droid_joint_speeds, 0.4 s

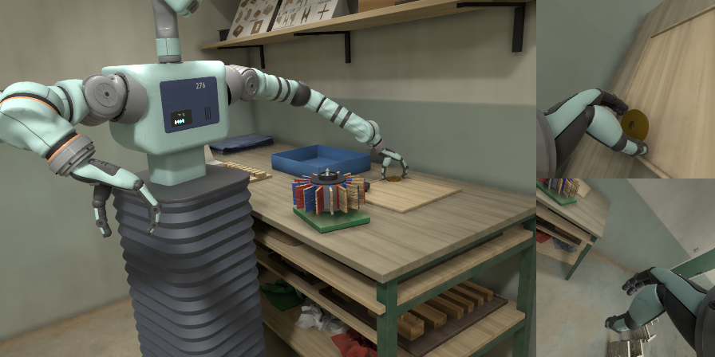R joints 20 89 -14 98 131 -71 -17, 440 -419 1069, 0 1 -100, 71 70 0, 52, tips 13 7 105, 17 72 105, 4 72 105. L joints -8 80 -20 68 73 -28 47, 314 719 841, 0 0 -100, -73 -68 0, 62, tips 12 -2 105, 17 -77 105, 3 -77 106. Torso joints 318. Base. Camera 993 -697 1286, -66 70 -27, 74 66 -8

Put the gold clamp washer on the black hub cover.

[0.00, 0.00, 0.00, 0.00, 0.00, 0.00, 0.00, 0.35, 0.000, 0.000, 0.000, 0.000, 0.000, 0.000, 0.000, 0.000, 0.000, 0.03, -0.03, -0.02, -0.04, 0.00, 0.01, -0.03, 0.25, 0.000, 0.000, 0.000, 0.000, 0.006, 0.000, 0.000, 0.006, -0.001, 0.000, 0.000, 0.000, 0.000]
